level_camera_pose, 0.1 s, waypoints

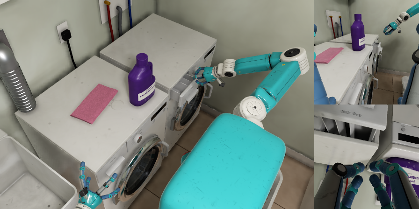R 252 1012 1072, -59 70 40, -79 -39 -47, 16, tips 0 -14 123, 16 0 124, 0 16 124, -18 0 124. L -171 957 471, 34 -3 94, 66 -71 -26, 126, tips 0 89 113, 89 0 112, 0 -89 112, -90 0 112. Camera 1983, 3 76 65, 100 -4 0
R563753518441570540421461453016t500500500i500500500m500500500r500500500 L457739368534497594566429474126t500500500i500500500m500500500r500500500

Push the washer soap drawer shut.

R565756518441568542421458456010t500503500i496500500m500496500r504500500 L457739368534498594566430474126t500499501
